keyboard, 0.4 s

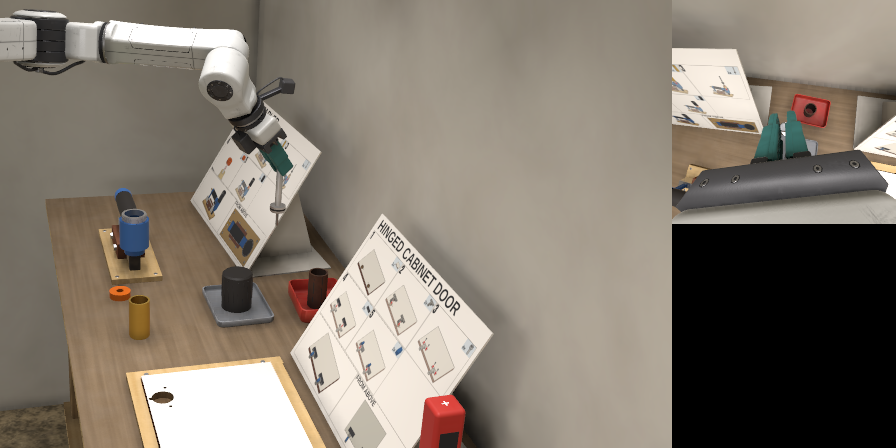R -56 628 1729, 47 81 36, 61 0 -79, 11. Base. Camera 909, 3 39 92, 100 -7 0

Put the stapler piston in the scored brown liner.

> d68 f51 s17 e6 x11
